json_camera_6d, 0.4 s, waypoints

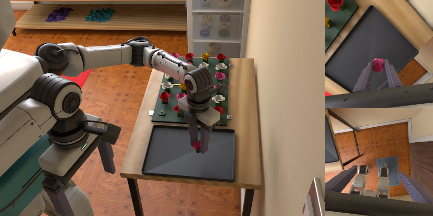R -147 175 713, 7 75 66, -44 62 -65, 128. L 118 119 1105, 8 76 65, 65 45 -60, 34. Base. Camera 889, -7 -75 -66
{"right": {"position": [-0.147, 0.175, 0.713], "rotation": [0.893, 0.244, -0.377, -0.443, 0.616, -0.652], "gripper": 0.128}, "left": {"position": [0.118, 0.119, 1.105], "rotation": [0.752, -0.471, 0.461, 0.655, 0.454, -0.605], "gripper": 0.034}, "base": [0.000, 0.000, 0.000]}

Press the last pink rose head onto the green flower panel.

{"right": {"position": [-0.148, 0.175, 0.713], "rotation": [0.893, 0.244, -0.378, -0.443, 0.616, -0.652], "gripper": 0.128}, "left": {"position": [0.081, 0.054, 1.128], "rotation": [0.753, -0.467, 0.465, 0.655, 0.459, -0.600], "gripper": 0.028}, "base": [0.000, 0.000, 0.000]}
